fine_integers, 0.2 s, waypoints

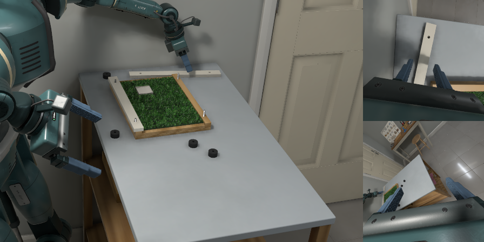R 332 -337 368, 70 40 -59, 18 -90 -40, 110. L 446 677 45, 39 11 -92, 26 -97 0, 53. Base. Camera 534 -1245 1001, -4 85 -53, 99 9 7
33201,-33694,36770,-24626,-1,-10789,11000,44642,67722,4471,-29956,-3890,-6247,5277,0,0,0

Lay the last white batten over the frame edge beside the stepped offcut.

33207,-33694,36767,-24626,-1,-10790,11000,45559,67936,2370,-29926,-3884,-6263,5277,-6,-28,1
